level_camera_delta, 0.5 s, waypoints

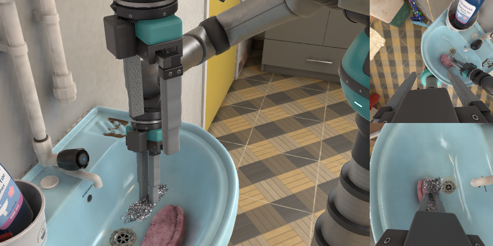R -70 550 557, -1 92 -38, -80 22 55, 15. L -39 266 390, 0 100 0, -51 0 86, 80. Camera 1365, 0 56 83, 100 0 0

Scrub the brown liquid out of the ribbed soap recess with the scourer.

R481443577513564496496
